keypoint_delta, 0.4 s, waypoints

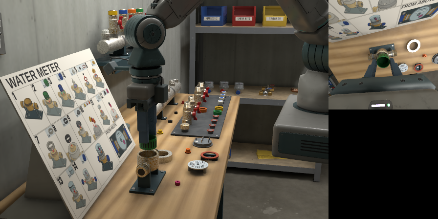R -39 289 825, 1 100 1, 32 -1 95, 38. Camera 401, 0 27 96, 100 1 0

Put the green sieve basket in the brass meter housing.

R500503498501500504498501495
